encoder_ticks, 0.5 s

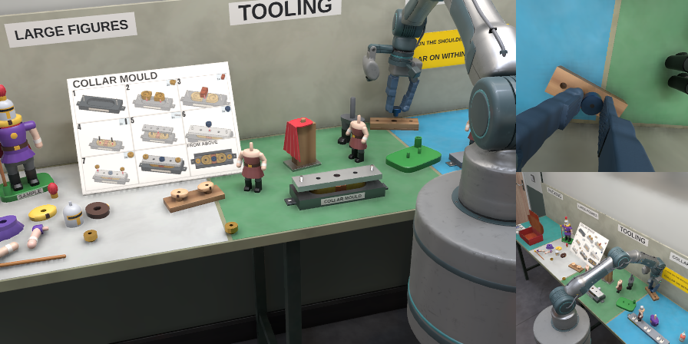R joints 25 59 64 9 57 -9, 687 -264 68, 5 12 -99, 34 93 13, 28. Torso joints 193. Base. Camera -608 779 691, 81 -37 -45, -44 -90 -5
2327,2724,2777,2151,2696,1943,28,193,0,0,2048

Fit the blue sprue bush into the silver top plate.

2321,2515,3157,2176,2531,1910,1,193,0,0,2048
